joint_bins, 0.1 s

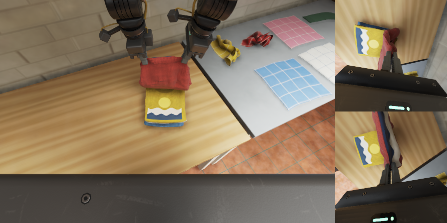R joints 114 17 -114 101 -53 12 -94, 553 -61 249, 14 26 -96, 99 1 15, 5. L joints 115 13 -115 99 -61 13 88, 553 81 244, 15 -9 -98, 99 1 15, 5. Torso joints 760. Base. Head 0 60. Camera 117 0 638, 50 0 -87, 0 -100 0

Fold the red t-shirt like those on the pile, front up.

130 126 128 119 126 138 123 10 129 126 128 118 126 138 120 11 128 128 128 128 128 128
